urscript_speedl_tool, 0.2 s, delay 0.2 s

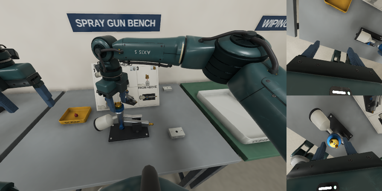R -103 262 295, 0 100 -1, 47 0 88, 56. L -345 200 220, 0 100 0, 97 0 24, 91. Base. Camera 457, 0 60 80, 100 0 0

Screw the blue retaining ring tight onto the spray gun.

speedl(in_tool([0.003, 0.001, 0.013, 0.00, 0.00, 0.00]), a=5) # right
rq_move(126) # right
speedl(in_tool([0.000, 0.000, 0.000, 0.00, 0.00, 0.00]), a=5) # left
rq_move(45) # left
set_base([0.000, 0.000, 0.00])
